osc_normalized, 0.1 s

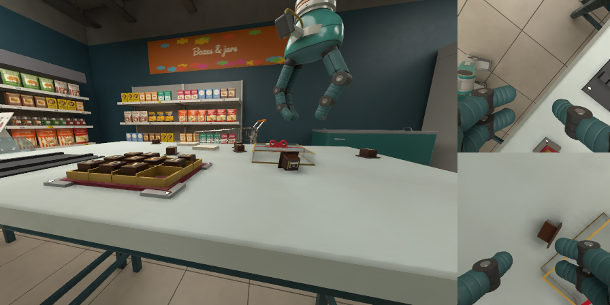R 449 -191 118, 1 0 -100, 88 47 1, 38, tips 0 -28 146, 12 27 146, -12 27 147. L 381 362 133, 0 1 -100, 97 26 0, 32, tips 0 25 145, 12 -24 147, -12 -24 146. Base. Head -8 10. Camera 184 -13 91, 98 -14 -17, -14 -99 0

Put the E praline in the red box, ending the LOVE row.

[0.025, 0.013, -0.053, 0.006, 0.003, -0.257, 0.40, 0.000, 0.000, 0.000, 0.000, 0.000, 0.000, 0.000, 0.000, 0.000, 0.000, 0.000, 0.000, 0.000, 0.000, 0.000, 0.49, 0.000, 0.000, 0.000, 0.000, 0.000, 0.000, 0.000, 0.000, 0.000, 0.000, 0.000, 0.000, 0.000, 0.000]
